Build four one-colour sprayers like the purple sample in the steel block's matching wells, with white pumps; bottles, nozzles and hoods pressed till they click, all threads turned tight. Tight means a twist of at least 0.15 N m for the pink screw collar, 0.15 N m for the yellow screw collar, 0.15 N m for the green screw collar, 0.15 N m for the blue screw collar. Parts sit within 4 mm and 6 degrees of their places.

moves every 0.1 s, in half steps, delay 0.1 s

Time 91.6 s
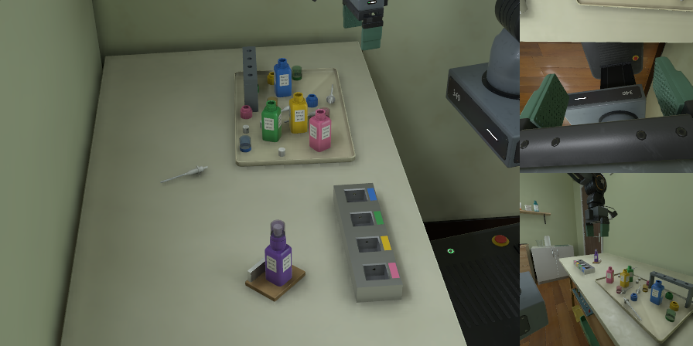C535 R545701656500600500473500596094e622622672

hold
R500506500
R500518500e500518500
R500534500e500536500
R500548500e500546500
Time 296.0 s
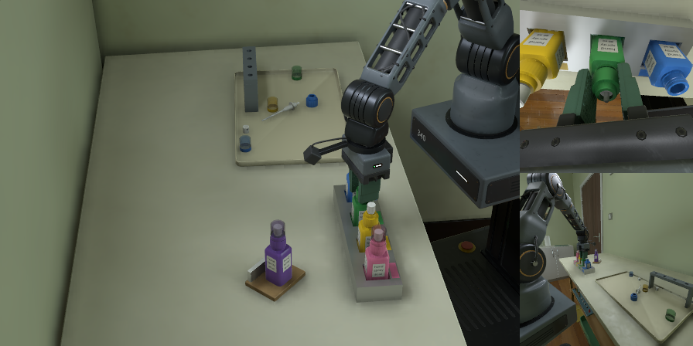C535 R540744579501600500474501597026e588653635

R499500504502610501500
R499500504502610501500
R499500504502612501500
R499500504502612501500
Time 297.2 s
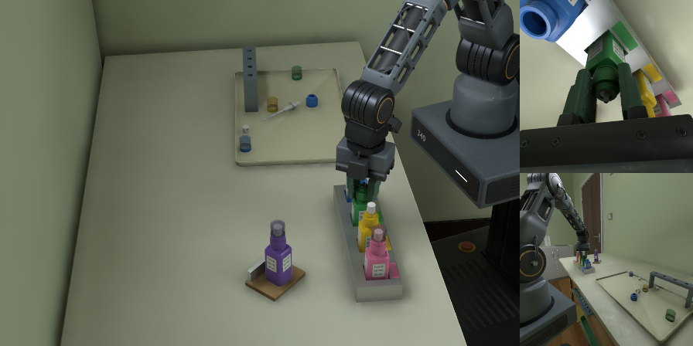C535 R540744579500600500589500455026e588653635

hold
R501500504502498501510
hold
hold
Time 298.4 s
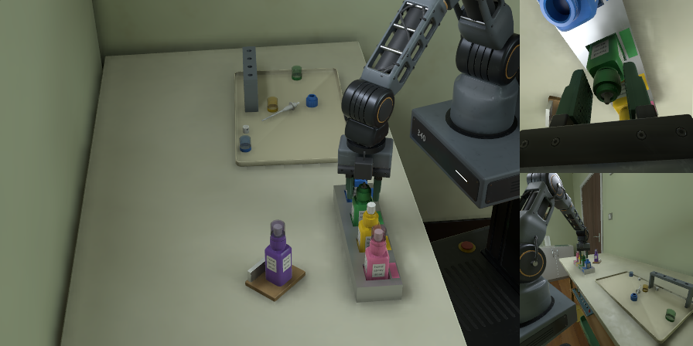C535 R540744579500600500600500493037e588653635

R500500500500386500500
R500500500501386498500
R500500500501388498500
R500500500498388499500
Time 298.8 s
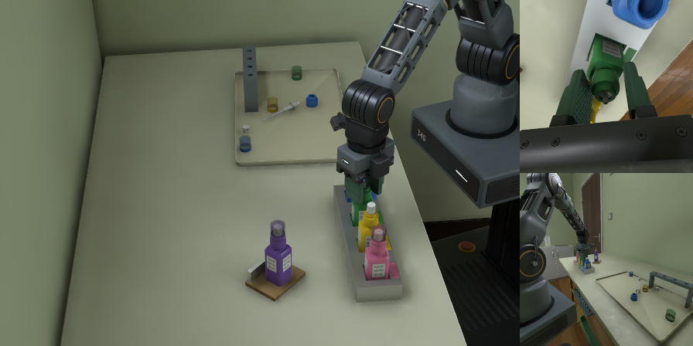C535 R540744579500600500573500569037e588653635

R500500500498386499500
R500500500500386500500
R498500499500388500500
R500500500500388500500
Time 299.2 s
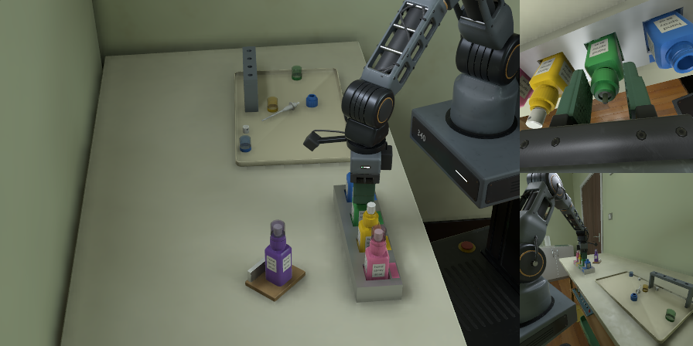C535 R540744579500600500499500600037e588653635

R500500500500386500500
R500500500500386500500
R500500500501388498500
R500500500501388498500
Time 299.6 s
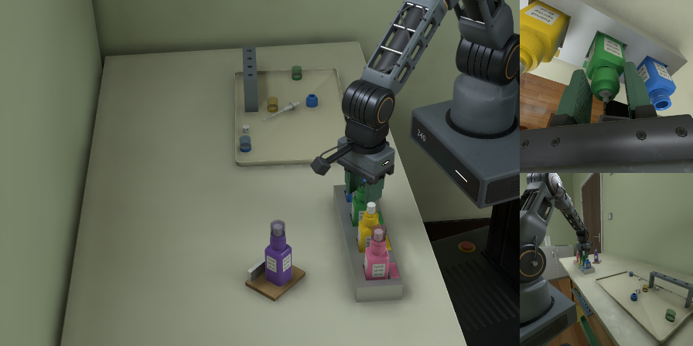C535 R540744579500600500426500567037e588653635

R500500500500386500500
R500500500500386500500
R500500500500388500500
R500500500500388500500
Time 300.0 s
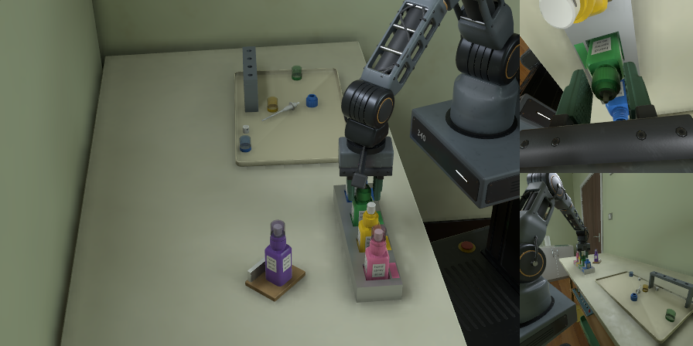C535 R540744579500600500400500491037e588653635

R499498502498388499500
R500498500498386499500
R500500500500386500500
R500500500500388500500
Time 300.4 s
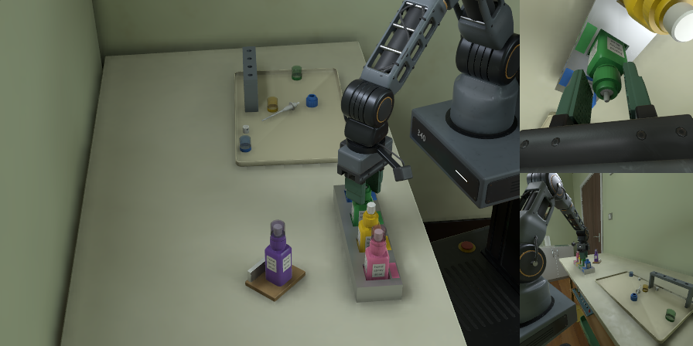C535 R540744579500600499439500421037e588653635

R500500500500388500500
R500500500500386500500
R500500500500386500500
R500500500500394500500
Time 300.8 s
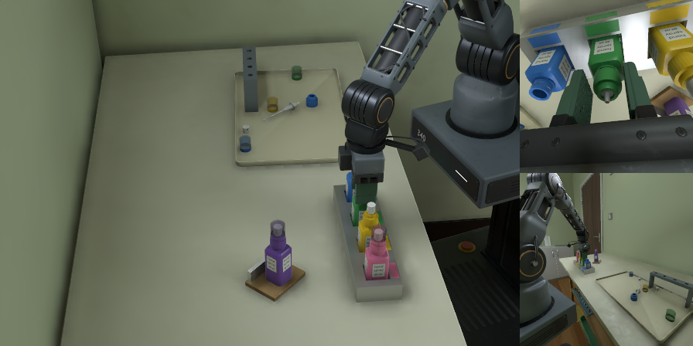C535 R540744579500600500517500401037e588653635

R499500502500434500500
R500500500500476500500
R500500500
R500500500500500500483
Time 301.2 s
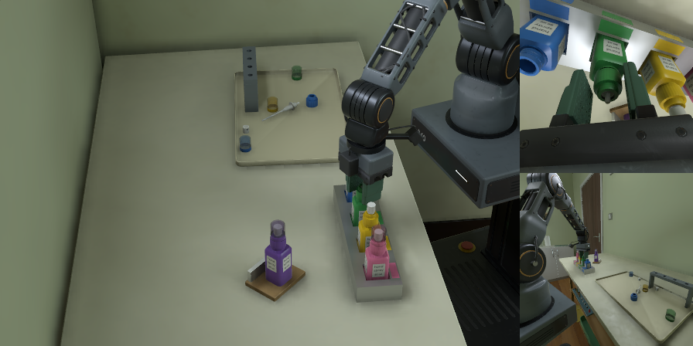C535 R540744579500600500554500416036e588653635

hold
hold
hold
hold
hold
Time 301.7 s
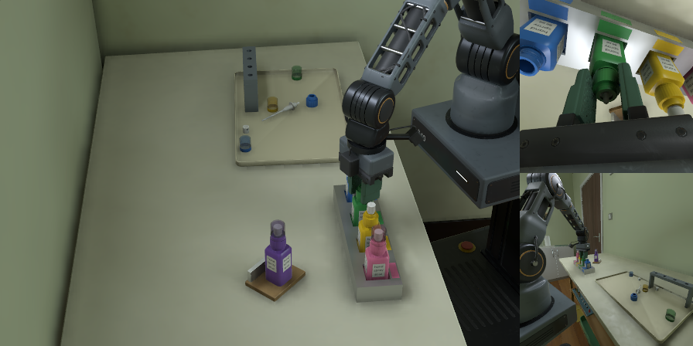C535 R540744579500600500554500416027e588653635

hold
hold
R499500502500544500500
R499500502500590500504
R499500502500610500500
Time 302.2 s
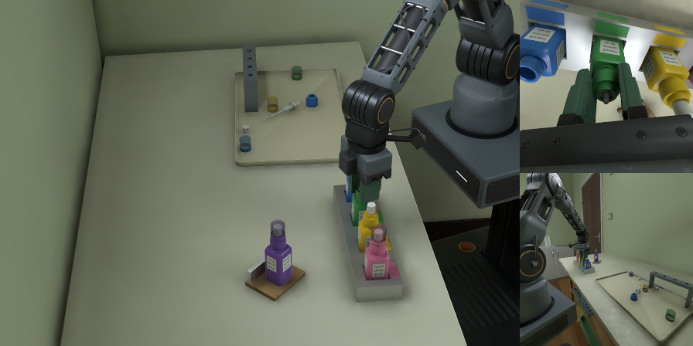C535 R540744579500600500535500406026e588653635

R499500502500612500500
R499500502502612501500
R499500504502612501500
R499500504500612500500
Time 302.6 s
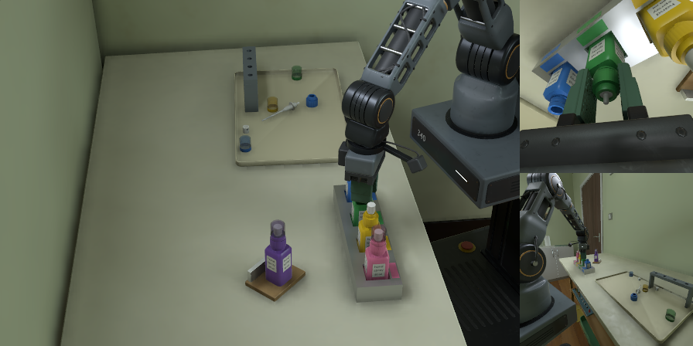C535 R540744579500600500457500410027e588653635

R499500504502612501500
R499500504502612501500
R499500504502612501500
R499500504502612501500
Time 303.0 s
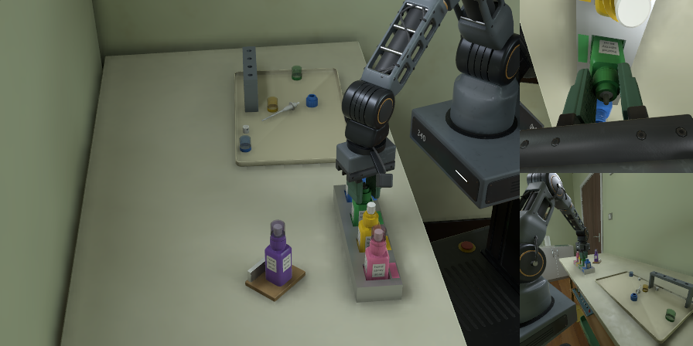C535 R540744579500600499405500469027e588653635

R499500504502612501500
R499500504500612500500
R501500504500612500500
R501500504502612501500
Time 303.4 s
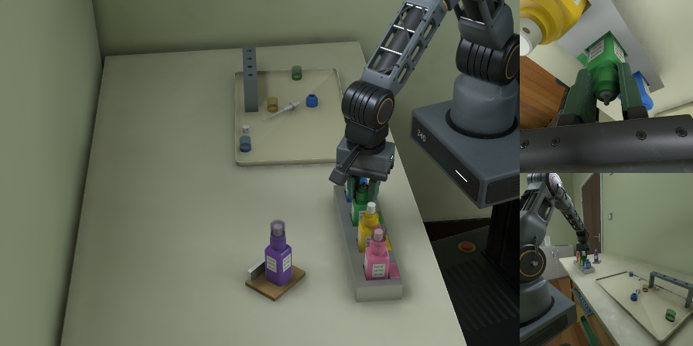C535 R540744579500600499412500547027e588653634

R501500504502612501500
R501500504500612500500
R501500504500614500500
R501500504502612501500
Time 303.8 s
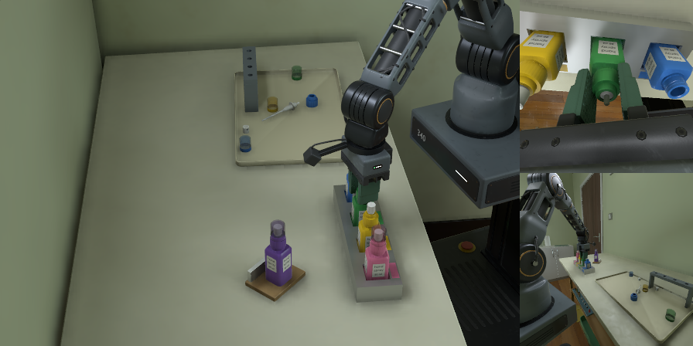C535 R540744579500600499473501596027e588653635

R501500502502612501500
R501500502502612501500
R499502502500606500500
R499502504500570500490
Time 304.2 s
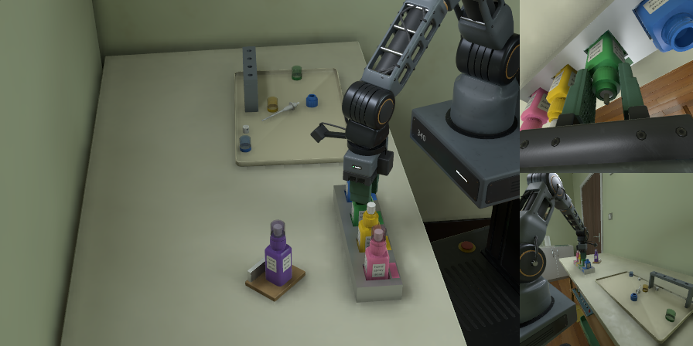C535 R540744579500600500550500587028e588653634

hold
hold
hold
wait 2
R501500502500546500500
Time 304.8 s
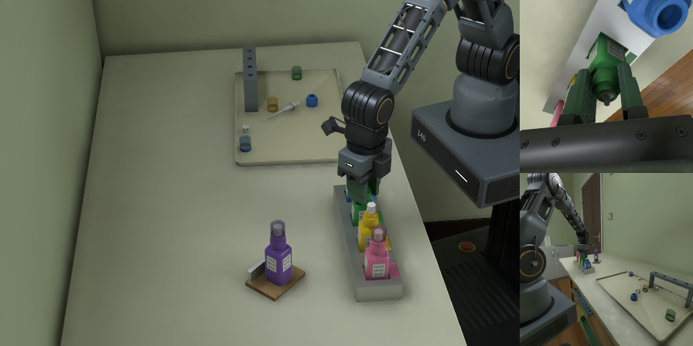C535 R540744579500600500567500574027e588653634

R501500502500590500500
R501500502500610500500
R502500501501606498500
R500500500501568498500
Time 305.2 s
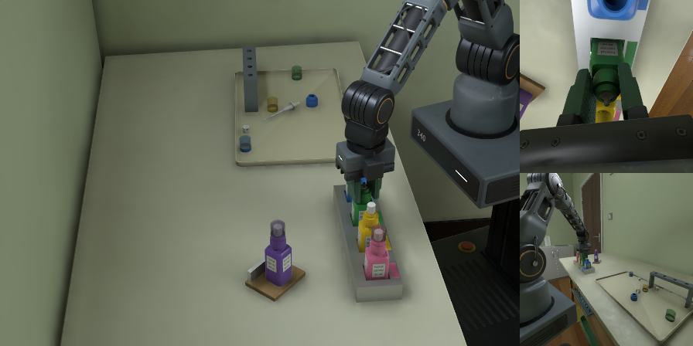C535 R540744579500600500597500524027e588653635

hold
hold
R500500500
R500500500500502500511
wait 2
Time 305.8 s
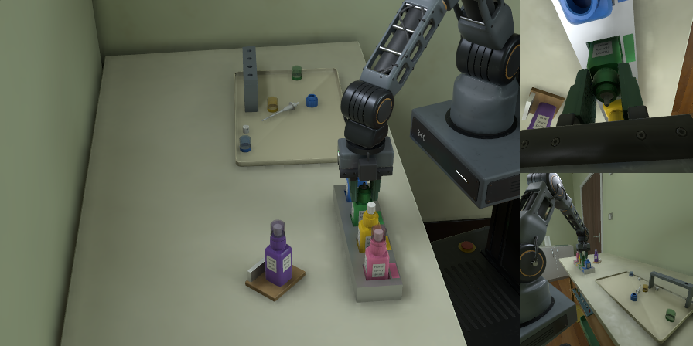C535 R540744579501600500600499504027e588653635

hold
hold
hold
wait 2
R500474500
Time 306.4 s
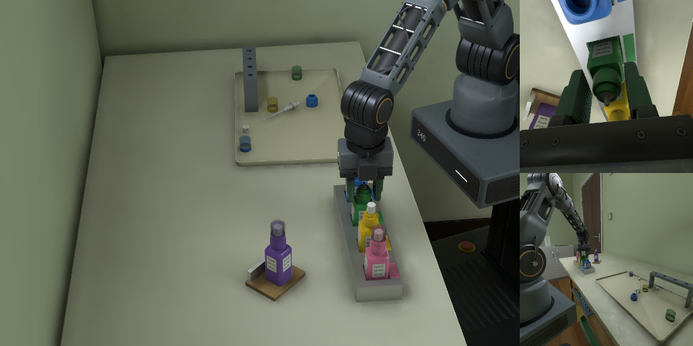C535 R540744579501600500600499503038e588653634

R496448505500496500487
R481440530500482500500
R463448558500470500500
R450464577500462500500
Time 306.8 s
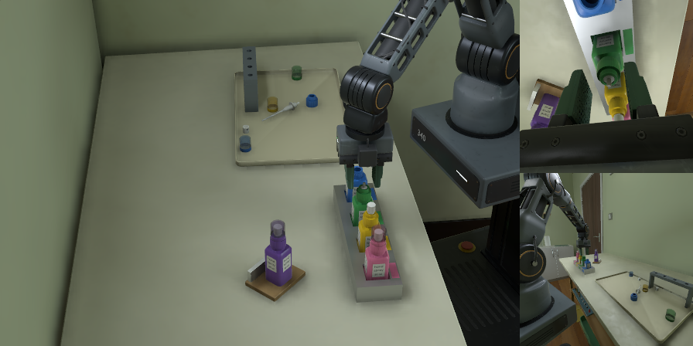C535 R538736581501600500600499509036e589651638

R445480586500460500500
R444494590502462501500
R444498590502462501500
R444502590500460500500
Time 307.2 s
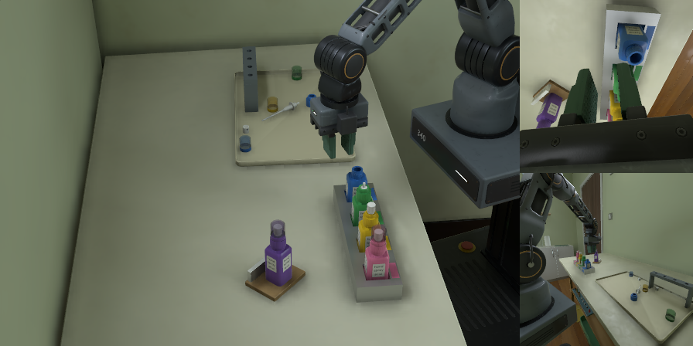C535 R528731599500600500593500536025e589648646

R442504590500460500500
R442508590500462500500
R444510590502462501500
R444514590502460501500
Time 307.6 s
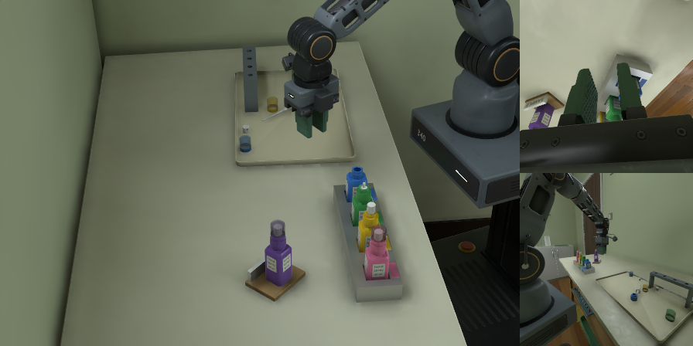C535 R516732618501600499580500561025e585648652

R444516588500460500500
R442520588500462500500
R444522588500462500500
R445526586502460501500
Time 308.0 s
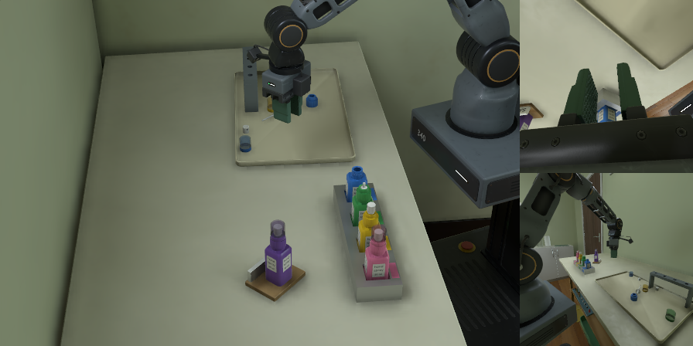C535 R505735637501600499559500581025e578650657

R445530586502460501500
R445538585500460500500
R448544581499462502500
R455556573499462502500
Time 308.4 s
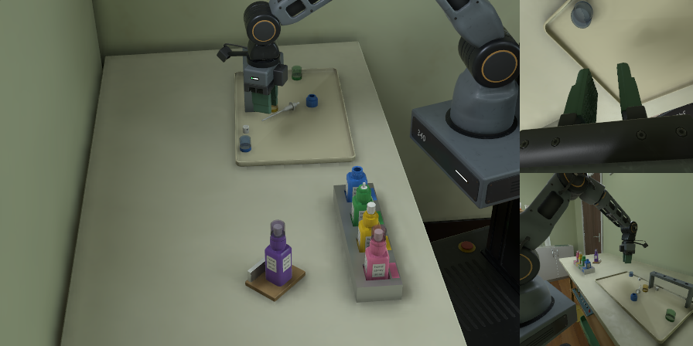C535 R493742656501600500534500594025e569656662

R463564560500464500500
R475566539502470501500
R487556517502480501500
R497534503499490502500
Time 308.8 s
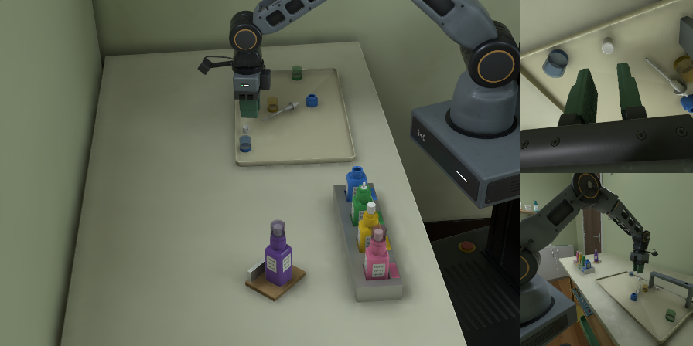C535 R486754669501600500509500600025e559664667

hold
hold
hold
hold
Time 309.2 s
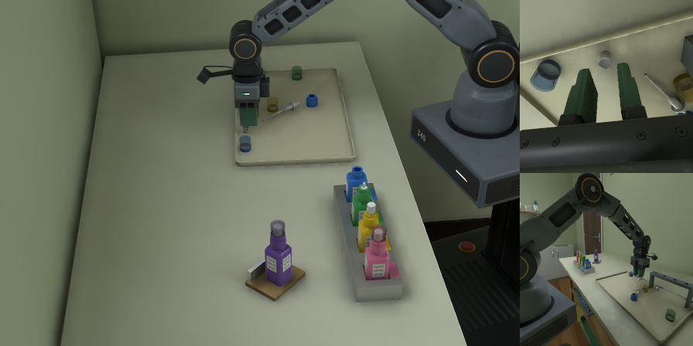C535 R485758669500600500504500600025e558665668

hold
hold
R501500498
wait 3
R498506501
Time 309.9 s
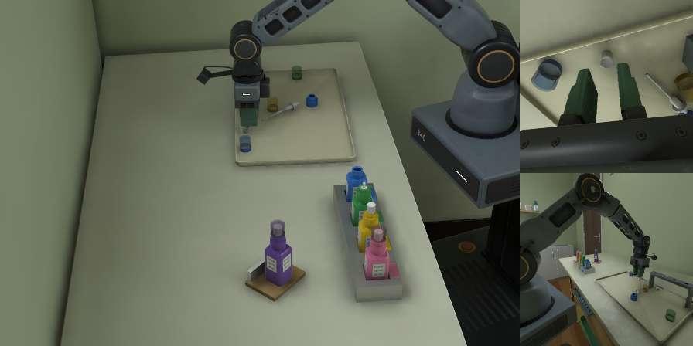C535 R485758669500600500505500600025e558665667

R495514503
R495522503502498501500
R498526501
R498526499500500500500
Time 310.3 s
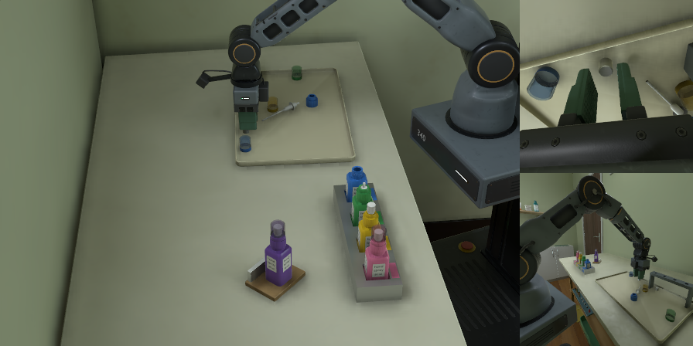C535 R485762670500600500504500600025e556667668

R500522500
R499512502
hold
hold
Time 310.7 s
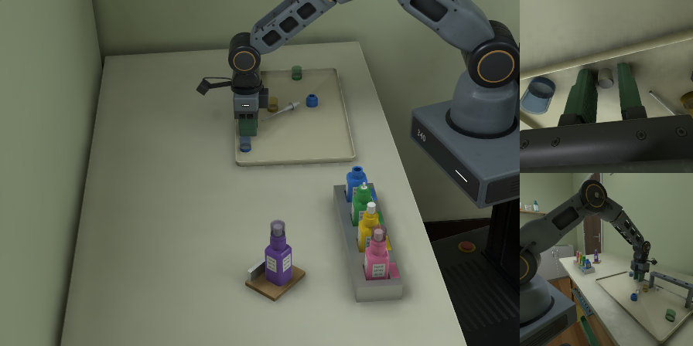C535 R485765670500600500504500600025e555669668

R500500500500500500475
hold
hold
hold
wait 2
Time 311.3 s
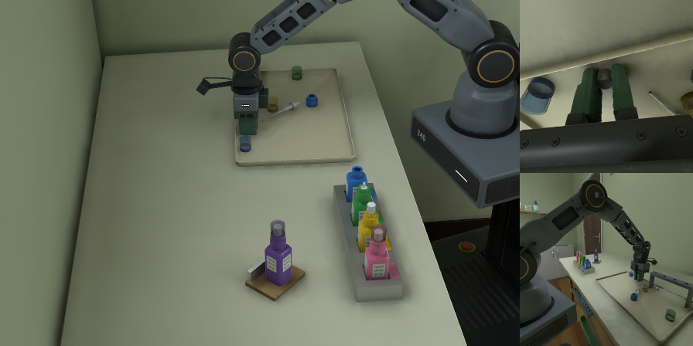C535 R485766670500600500504500600015e555669668

hold
hold
R501476498500498500500
R504448495500494500500
R512424478500486500500
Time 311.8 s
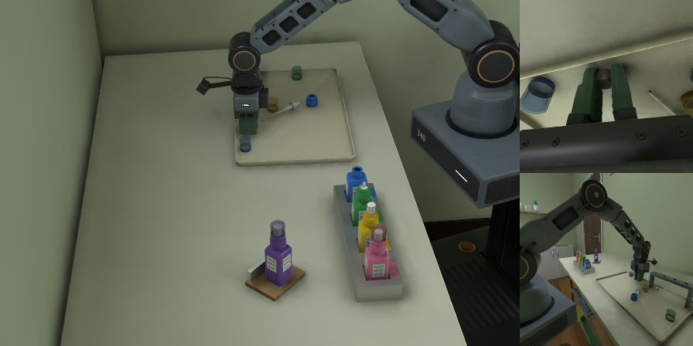C535 R485764670500600500504500600014e555668668

R525418461500482500500
R536422446500478500500
R543430433501478498500
R550442425501478498500
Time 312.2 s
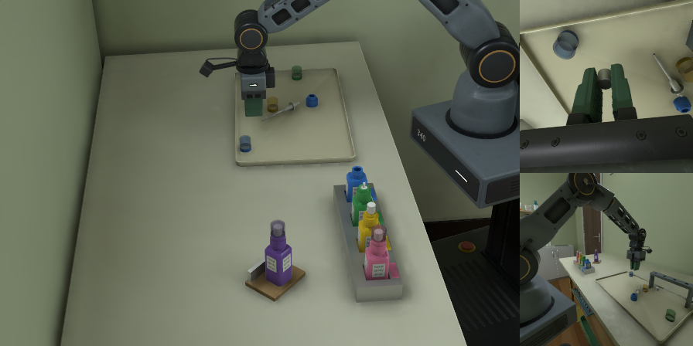C535 R489748662499600500491500600014e564659665

R553450419501478498500
R556456418498478499500
R556462416499478498500
R557466414501478498500
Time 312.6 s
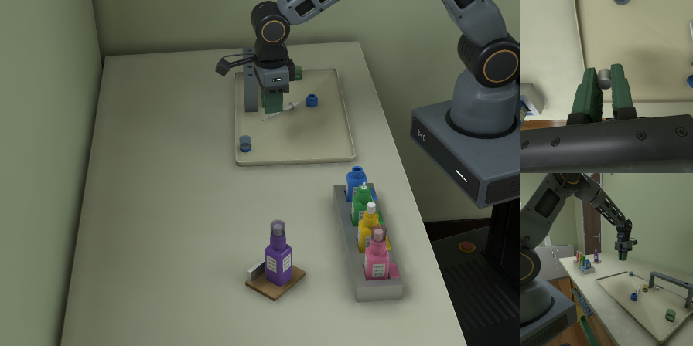C535 R500737646500600501475499597014e575652659

R556470412500478500500
R558474412498478499500
R558478410499478498500
R558482410501478498500
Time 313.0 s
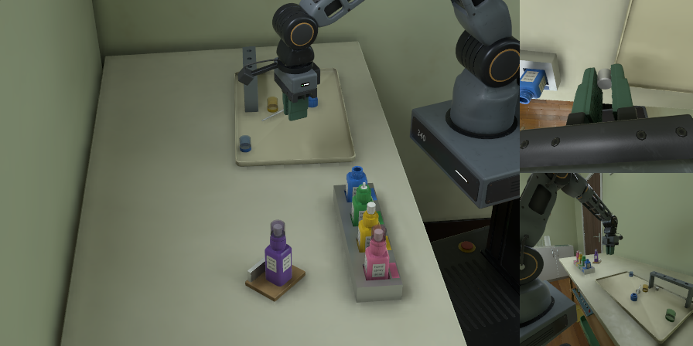C535 R511730627500600501460499592014e584648655

R560484411500478500500
R560486411498476499500
R561490409498476499500
R559496408498478499500
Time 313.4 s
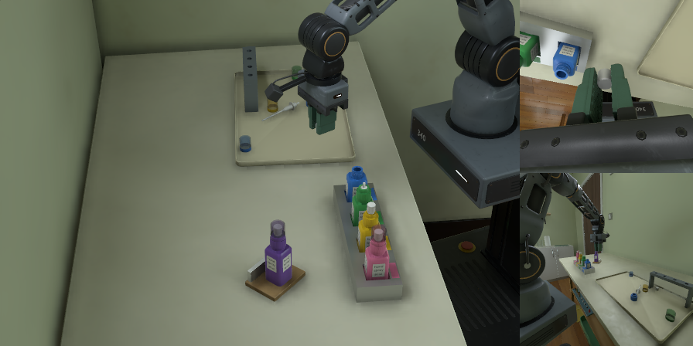C535 R524726608500600501445499584014e590646650

R559500408498478499500
R558508412501478498500
R553518419501480498500
R539530440498484499500
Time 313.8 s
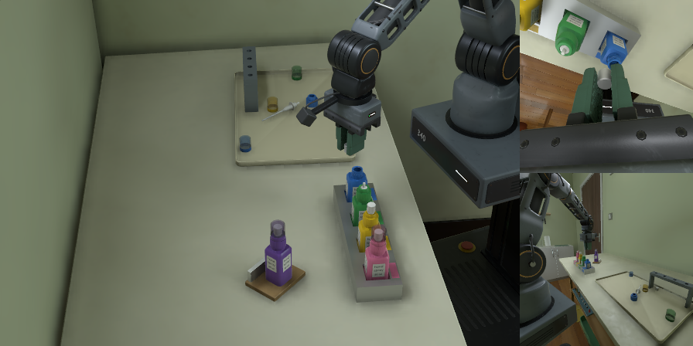C535 R536726589500600501432500574014e592648644

R522538467498488499500
R508528488
hold
R500500500
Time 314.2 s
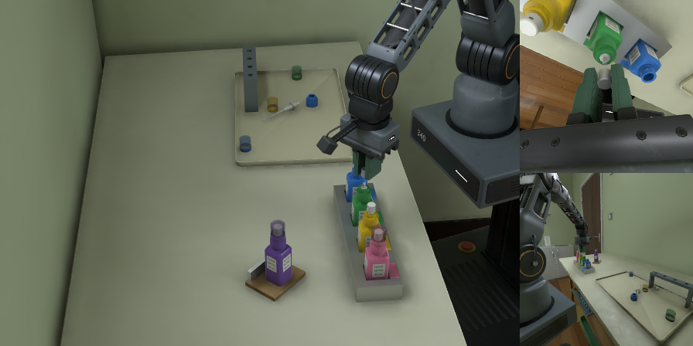C535 R541733580501600501426500567014e592650639

hold
hold
R498504499
R498510499
R498514499
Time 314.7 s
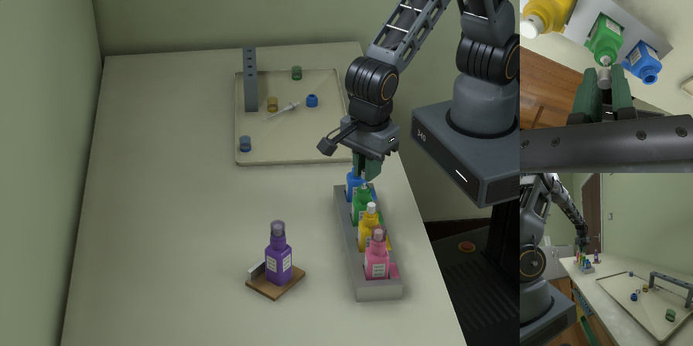C535 R541733580501600500426500567014e591650639

R498514499
R500516500
R500520500
R500524500
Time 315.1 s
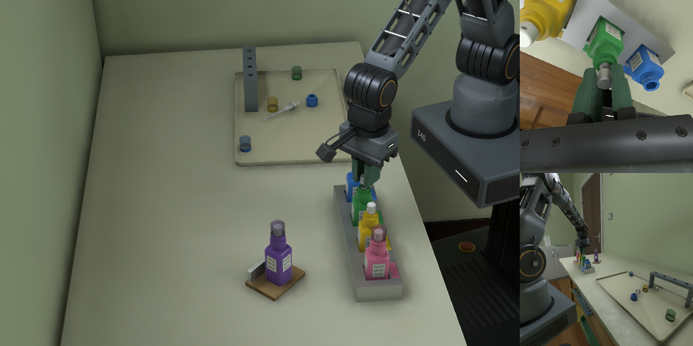C535 R541736580501600500426500567014e591650638

R500528500
hold
hold
R500506500
R500498500
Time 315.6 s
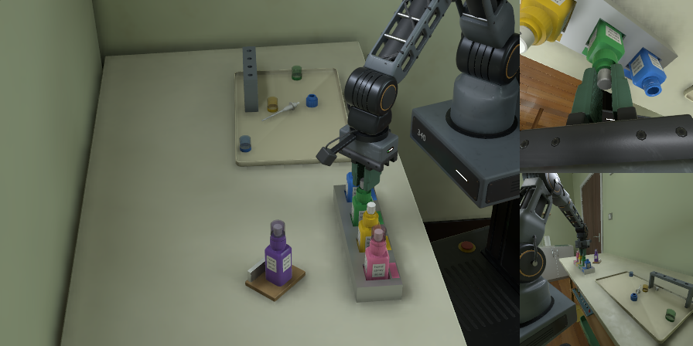C535 R541738580500600500426500567014e590651637

hold
R500498500
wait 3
R500498500499500502512
hold
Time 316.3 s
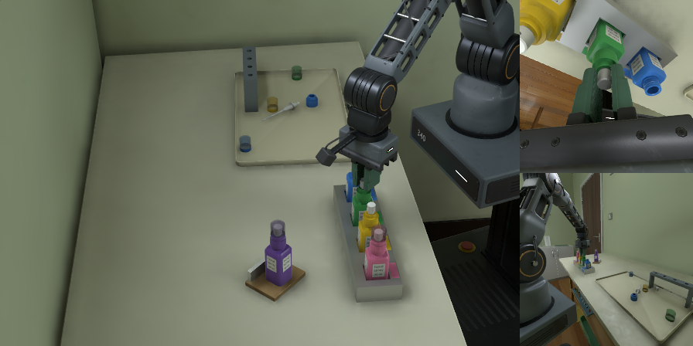C535 R541738580501600500426500567014e590651637

R500498500500500500500
hold
hold
hold
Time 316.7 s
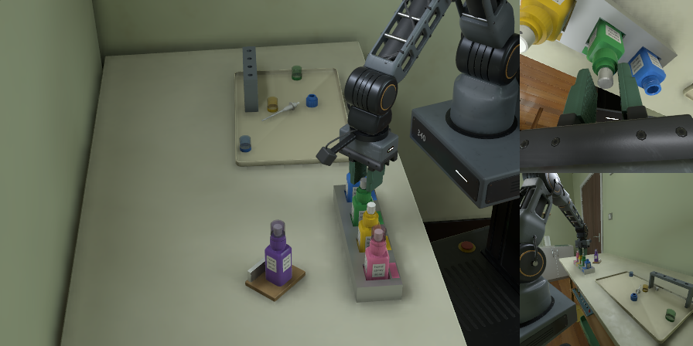C535 R541738580500600500426500567026e590651637

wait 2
R500474500500502500510
R498448508500506500500
R491440539500520500500
R485452577500536500500
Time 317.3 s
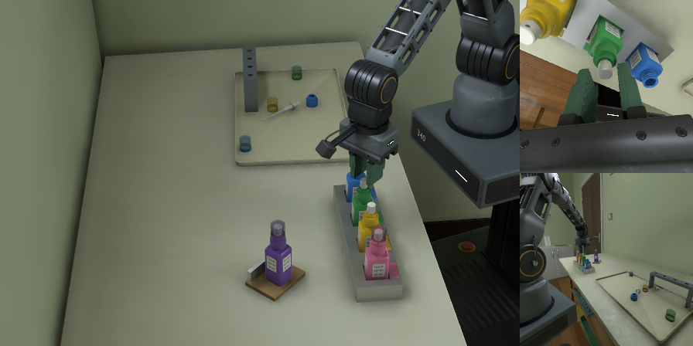C535 R541733580500600500427500569026e591650639

R480468602500544500500
R478482610500546500500
R475494611502546501500
R477498612502546501500
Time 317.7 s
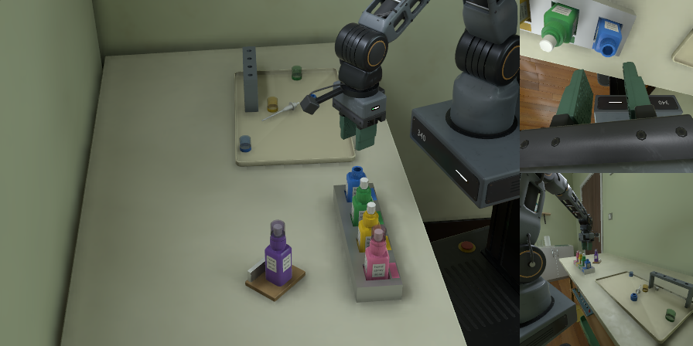C535 R537725599500600500450500587036e597644651

R477500614500548500500
R477500614500548500500
R477504614502546499500
R477506614502546499500
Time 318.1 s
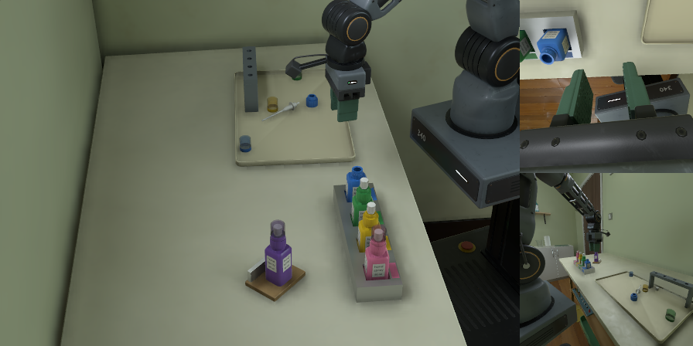C535 R533725623500600499482501598036e601642660

R475508613502546501500
R477508614502546501500
R477512614502546501500
R475514613502548501500
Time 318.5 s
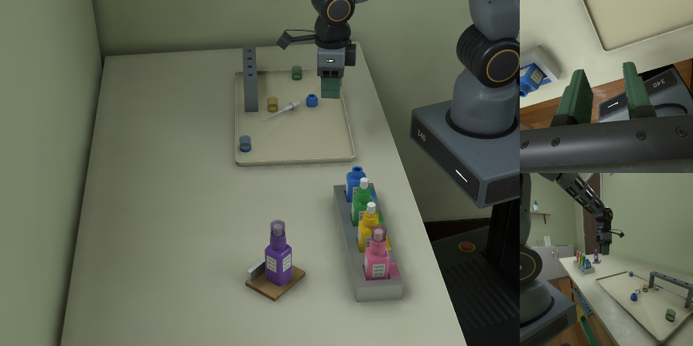C535 R529726647500600500516500599036e603641664

R475516613502548501500
R477516614502546501500
R477518612502546501500
R477520612502546501500
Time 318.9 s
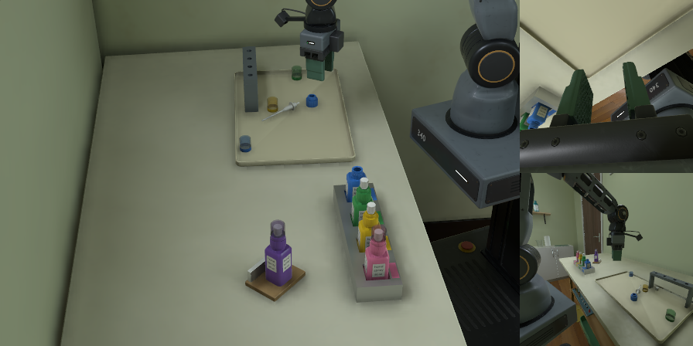C535 R524729670500600500548500588036e600642668

R475524611502546501500
R475526611500548500500
R475530611500548500500
R477534612502546501500
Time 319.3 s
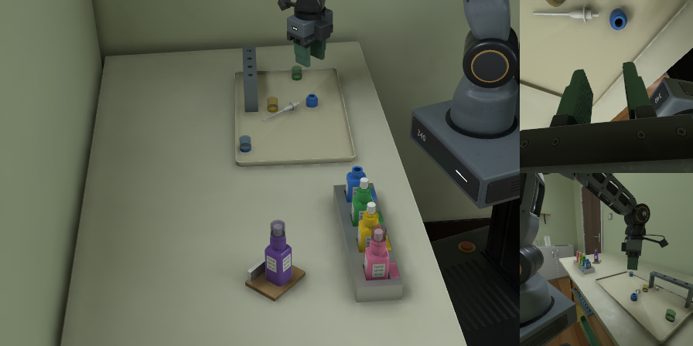C535 R520734694500600499575500567036e591644674

R478540608502546501500
R477546604502546501500
R480556596502546501500
R483566584502544501500
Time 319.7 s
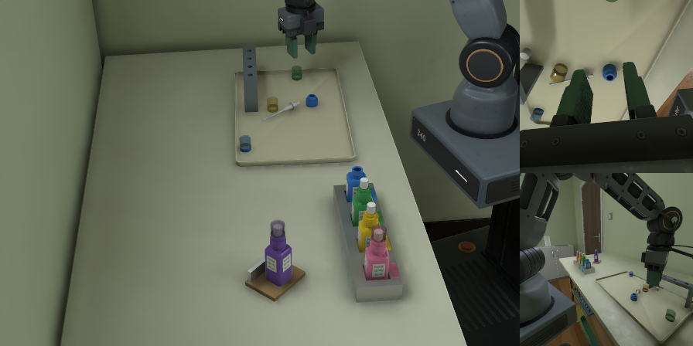C535 R516741716500600499593500538036e581650683

R486568556502534501500
R493560527502524501500
R498538508502512501500
hold
